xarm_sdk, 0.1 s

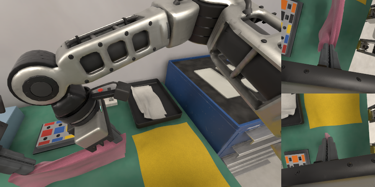R 307 -33 175, 0 -37 -93, -100 -2 0, 2. L 304 159 174, -1 -38 -93, -100 -2 2, 2. Base. Head -20 40. Camera 120 -29 465, 72 -26 -64, -34 -94 0
right.set_servo_cartesian([307.1, -32.6, 175.4, 179.7, -22.0, -88.7])
right.set_gripper_position(15)
left.set_servo_cartesian([304.1, 159.2, 174.3, 178.8, -22.2, -88.2])
left.set_gripper_position(14)
base.move(0.0, 0.0, 0.0)
head.move(-20.1, 40.0)

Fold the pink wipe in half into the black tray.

right.set_servo_cartesian([335.6, -50.0, 184.0, 180.0, -22.1, -84.2])
right.set_gripper_position(0)
left.set_servo_cartesian([317.3, 141.4, 183.1, 177.9, -22.3, -83.6])
left.set_gripper_position(0)
base.move(-0.1, 0.0, 0.0)
